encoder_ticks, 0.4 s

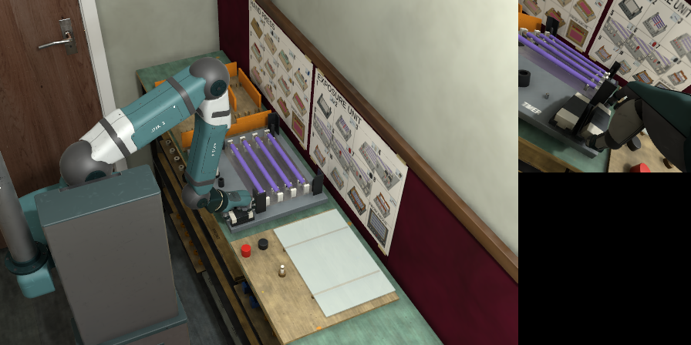R joints 80 64 132 -63 15, 155 -404 877, 19 -17 -97, -3 -99 16, 43, tips 15 7 124, 15 85 126, 6 45 62. Torso joints 811. Base. Camera -1027 53 2225, 67 -29 -68, -40 -92 0
2958,2778,3546,1327,2217,43,15,7,124,15,85,126,6,45,62,811,0,0,2048

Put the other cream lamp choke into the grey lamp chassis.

2958,2763,3529,1405,2217,28,16,27,122,16,67,124,6,45,62,811,0,0,2048
